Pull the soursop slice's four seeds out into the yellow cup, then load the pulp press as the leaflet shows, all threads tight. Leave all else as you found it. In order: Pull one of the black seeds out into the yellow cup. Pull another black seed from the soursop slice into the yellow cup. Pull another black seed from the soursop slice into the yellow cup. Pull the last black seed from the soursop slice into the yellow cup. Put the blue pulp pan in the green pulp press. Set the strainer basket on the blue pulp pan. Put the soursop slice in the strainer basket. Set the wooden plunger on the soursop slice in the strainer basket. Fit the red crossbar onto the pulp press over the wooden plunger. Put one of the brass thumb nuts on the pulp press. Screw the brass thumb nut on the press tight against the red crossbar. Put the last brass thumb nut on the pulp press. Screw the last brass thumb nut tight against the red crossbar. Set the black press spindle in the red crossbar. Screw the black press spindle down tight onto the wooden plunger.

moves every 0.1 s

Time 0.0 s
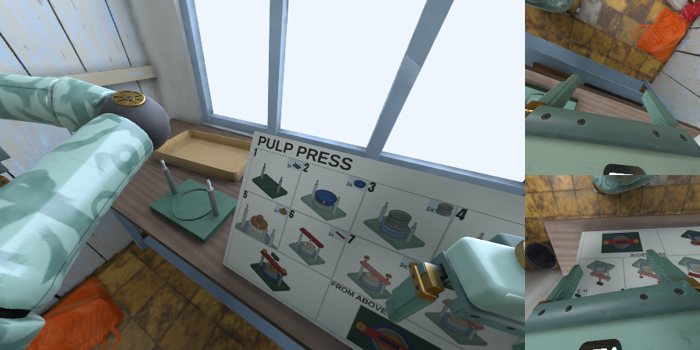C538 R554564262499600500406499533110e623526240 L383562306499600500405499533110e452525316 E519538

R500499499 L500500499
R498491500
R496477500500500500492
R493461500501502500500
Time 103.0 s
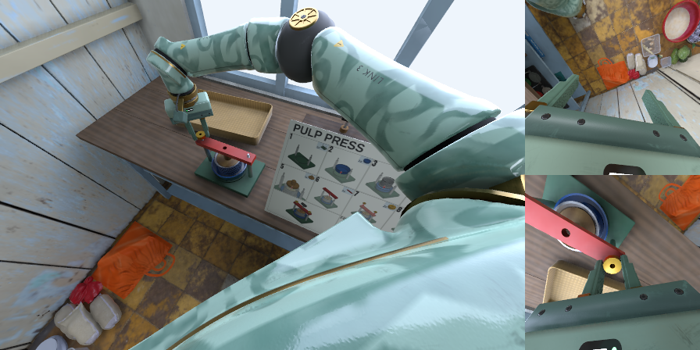C558 R452602351500600500406500466029e519531328 L352557219500600499412499453110e404526264 E472558

R500503500500525499500
R501501500500548499500
R501501500501560499500
R501501500501562499500
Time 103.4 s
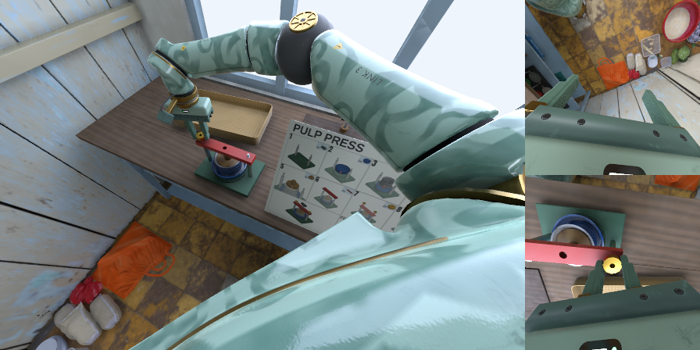C558 R452603351500600500402500522029e519532328 L352557219500600499412499453110e404526265 E472558

R501501500500562498500
R501501500500563498500
R500501500500563498500
R500501500500563498500
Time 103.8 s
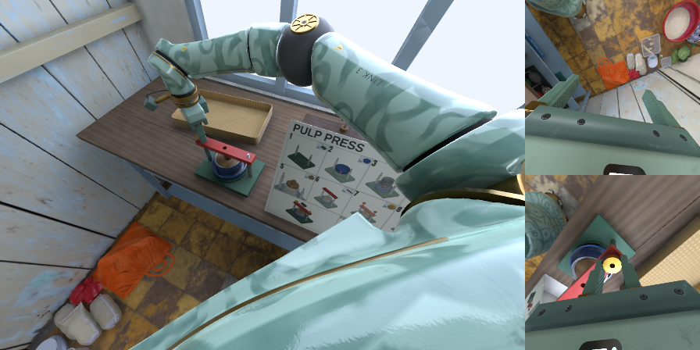C558 R452603351500600500456500590028e519533328 L352557219500600499412499453110e404526265 E472558

R500501501500562499500
R500501501500562499500
R500501501500563499500
R500501501500563498500
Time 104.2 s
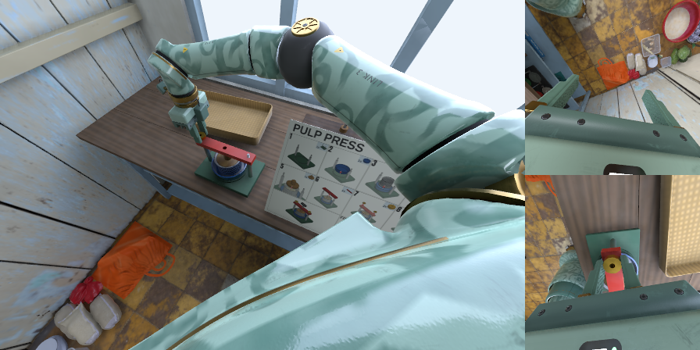C558 R452603351500600500543500590028e520534328 L352557219500600499412499453110e404526265 E472558

R500501501501563499500
R500501501501563499500
R500501501501562499500
R500500501501558499500
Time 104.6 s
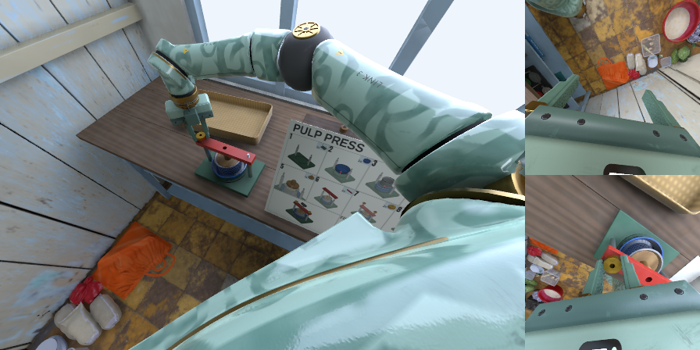C558 R452603351500600500597501523028e520535328 L352557219500600499412499453110e404526265 E472558

R500500502501538499500
R500500502500516499500
hold
hold
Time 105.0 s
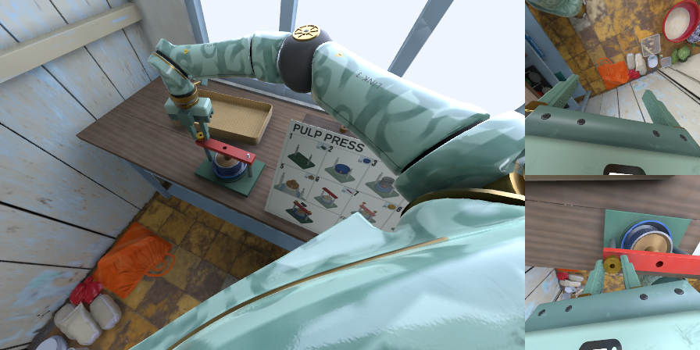C558 R452603351500600499599500489028e520536328 L352557219500600499412499453110e404526265 E472558

R501500501501500499512
hold
R500500501
R500499500500500500500
